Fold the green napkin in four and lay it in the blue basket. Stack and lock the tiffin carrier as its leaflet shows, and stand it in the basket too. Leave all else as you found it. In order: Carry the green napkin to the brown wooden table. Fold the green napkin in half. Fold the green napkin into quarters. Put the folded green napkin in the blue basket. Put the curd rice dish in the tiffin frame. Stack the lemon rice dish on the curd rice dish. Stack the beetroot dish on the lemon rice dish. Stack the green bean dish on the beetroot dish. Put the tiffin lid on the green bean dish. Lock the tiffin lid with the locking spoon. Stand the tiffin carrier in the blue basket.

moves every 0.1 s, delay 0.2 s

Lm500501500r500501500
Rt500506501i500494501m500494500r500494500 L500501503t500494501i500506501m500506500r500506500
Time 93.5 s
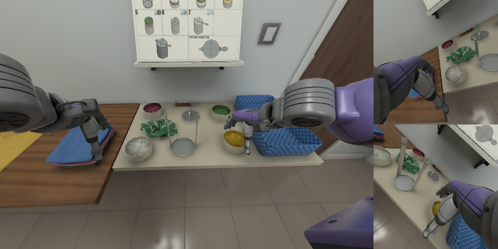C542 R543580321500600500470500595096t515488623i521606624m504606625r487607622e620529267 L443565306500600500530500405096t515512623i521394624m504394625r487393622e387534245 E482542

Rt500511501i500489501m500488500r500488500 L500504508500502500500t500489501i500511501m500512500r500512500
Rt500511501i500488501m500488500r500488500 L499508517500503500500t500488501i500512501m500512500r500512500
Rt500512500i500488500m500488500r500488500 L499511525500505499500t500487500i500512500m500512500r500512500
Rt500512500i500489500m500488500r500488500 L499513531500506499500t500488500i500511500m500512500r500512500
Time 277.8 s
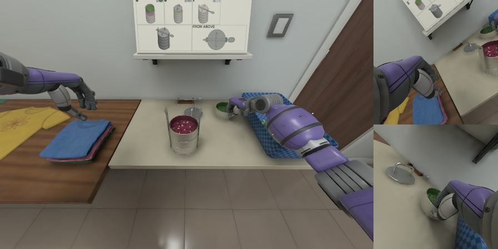C542 R558600382489595529468469590002t515535624i521552626m504552625r487553622e589569275 L432550319501599514491514401023t515473625i521434625m504434625r488433621e381548249 E500542

Rt503530486i499483491r501494498
R500498500i498481490r501494497
R500491499503500501500t502527487i498480490m500495497r501493497
R497482497505500501500i500479490r501495498
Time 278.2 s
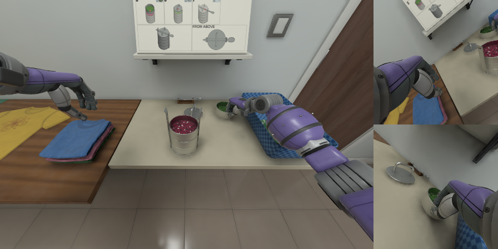C542 R558600382489595529468469590000t516541623i519554625m505551623r487552622e589569275 L432550319501599514491514401023t515473625i521434625m504434625r488433621e381548249 E500542

R487475488504500501500
R475470479502500501500
R469468474t502530484i498477488m500494497r501495498
R468467474t503534481i498474486m500493496r501494497
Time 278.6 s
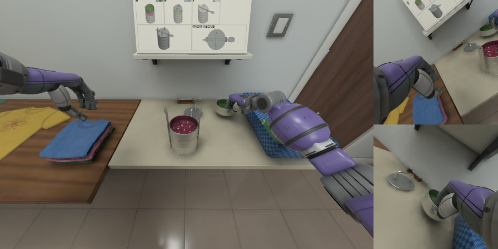C542 R552590377488593534469464588000t517541623i521554626m504551623r488552622e592570272 L432550319501599514491514401023t515473625i521434625m504434625r488433621e381548249 E500542

R468466474t503537478i497472485m500492496r501493497
R469466475m501492495
R469465475501500500500
R470464475i498472484
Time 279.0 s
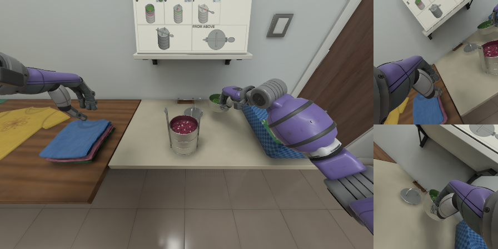C542 R539576366488593534469464588000t517542623i521554626m504550623r488551622e592570273 L432550319501599514491514401023t515473625i521434625m504434625r488433621e381548249 E500542

R471464476
R470464475500500501500
R471464475
R472463474e486482519
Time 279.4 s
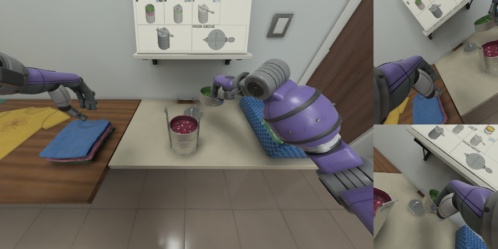C542 R526561356488593535470463588000t517542623i521554626m505550623r488551622e588567278 L432550319501599514491514401023t515473625i521434625m504434625r488433621e381548249 E500542

R473464472
R473465470
R472472467500500500500
R470480464
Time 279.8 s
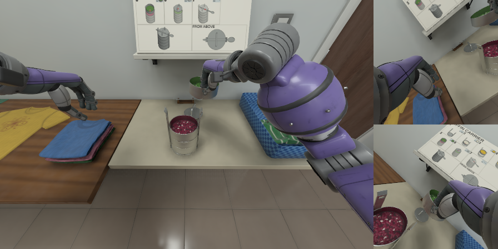C542 R514546344488593535470463588000t517542623i520554626m505550623r488551622e581559286 L432550319501599514491514401023t515473625i521434625m504434625r488433621e381548249 E500542

R470493462
R473505463t501536479
R480511471
R486511481500500500500e494500502
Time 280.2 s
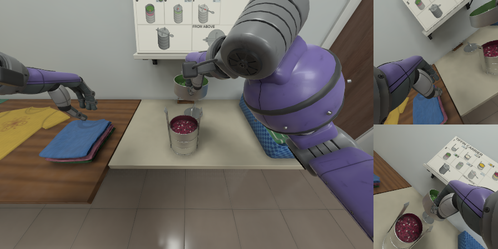C542 R502542328488593535470463588000t517542623i520554626m505550623r488551622e571557291 L432550319501599514491514401023t515473625i521434625m504434625r488433621e381548249 E500542

R493506491e500496501
hold
R500500500
hold
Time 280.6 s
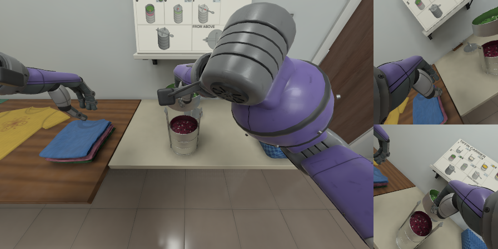C542 R498545323488593535470463588000t517542623i520554626m505550623r488551622e570556292 L432550319501599514491514401023t515473625i521434625m504434625r488433621e381548249 E500542

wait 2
R499505500500500497500
R499512500500500494500e503495501
R499520500e510496498
R500526500500500498500t500535479i498472484e513505494
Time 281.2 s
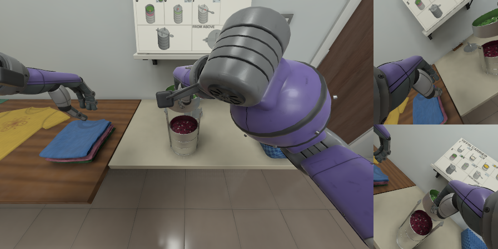C542 R498548323492593535469464588000t517542623i520554626m505550623r488551622e570556292 L432550319501599514491514401023t515473625i521434625m504434625r488433621e381548249 E500542

R500531499499500500500e510516490
R500533499498500500500e509519489
R500528499498500500500e507515491
R500522499498500500500
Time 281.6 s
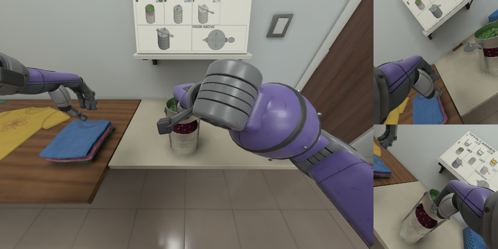C542 R498561323493594533468466589000t517542623i521554626m505550623r488551622e575561288 L432550319501599514491514401023t515473625i521434625m504434625r488433621e381548249 E500542

R500514499
R500509500
R500505501501500500500
R500503502502500500500
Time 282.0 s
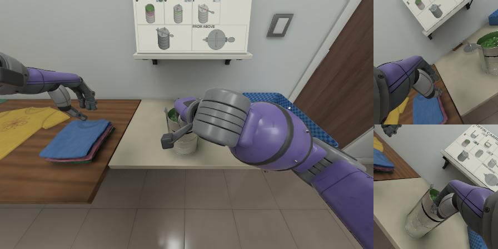C542 R498568322493595531468468589000t517542623i521554626m505550623r488551622e576565286 L432550319501599514491514401023t515473625i521434625m504434625r488433621e381548249 E500542

R500505501503500500500
R500506500504500500500t499535479
R500503499503500500500
R500501500
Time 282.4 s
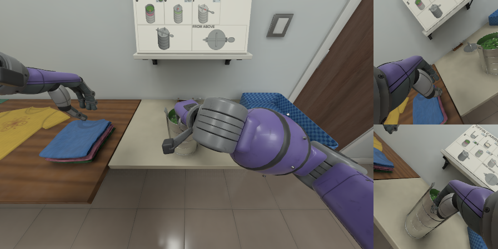C542 R498570323493593535468465588000t517542623i521554626m505550623r488551622e577566285 L432550319501599514491514401023t515473625i521434625m504434625r488433621e381548249 E500542

hold
R500501500
R500500500
hold
hold
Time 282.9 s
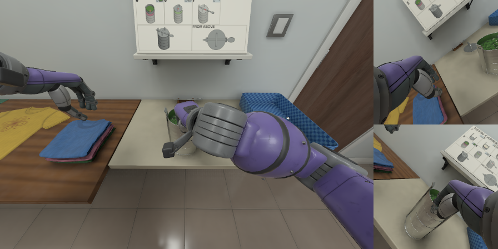C542 R498570323493593536468464588000t517542623i521554626m505550623r488551622e577566284 L432550319501599514491514401023t515473625i521434625m504434625r488433621e381548249 E500542

Rt498535480
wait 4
Rt500533481i498473485m500493496
Rt498517492i499487494m500496498r500497499
Rt500499500i501500500m500501500r500501500
Ri500501500
Rt500499500i500501500m500502500r500502500
Rt499498500i500501500m500502500r500502500
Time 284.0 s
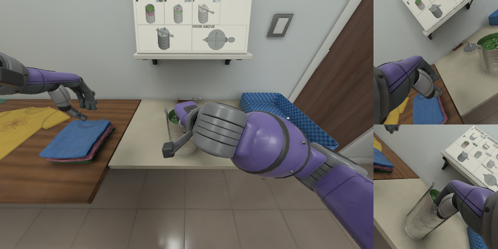C542 R498570323493593536468464588000t518540623i521556626m505552623r488552622e577566285 L432550319501599514491514401023t515473625i521434625m504434625r488433621e381548249 E500542

Rt499497500i500502500m500503500r500503500
Rt498493500i500505499m500506501r500508500
Rt498493501i500505499m499506501
Rt498496501i500503500m499505502
Ri500501500m499503501r500502500
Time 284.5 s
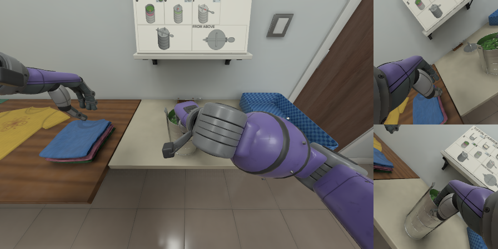C542 R498570323493593536468464588008t516535623i521560626m505557624r488558622e577566284 L432550319501599514491514401023t515473625i521434625m504434625r488433621e381548249 E500542

R500493500t500497500i500503500m500505501r500504500
R500483500t500499500i500501500m500502500r500501500
R509474500499501500500t500495500i500504500m500505500r500505500
R524469499498502500500
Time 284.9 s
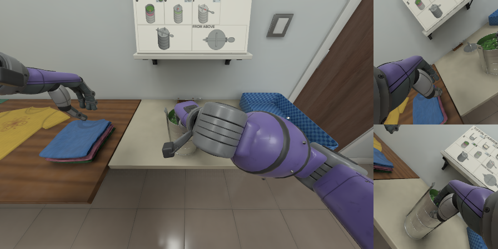C542 R498568323493593536468464588016t515531624i521563625m504562625r488563622e576565286 L432550319501599514491514401023t515473625i521434625m504434625r488433621e381548249 E500542

R539469500497503500500t500497500
R548475501496504500500e535482489
R552482502496504500500
R554486503496504500500
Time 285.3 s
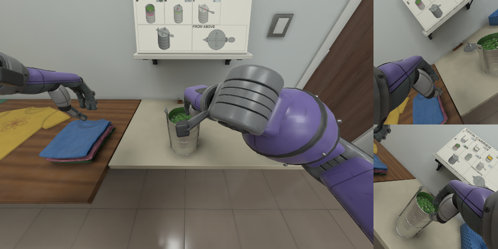C542 R510555323494594533472466590024t515527624i521566625m504566625r488567622e586558284 L432550319502599514491514401023t515473625i521434625m504434625r488433621e381548249 E500542

R556491501496504500500
R557494499496504500500
R555496495497503500500
R555498492497503500500
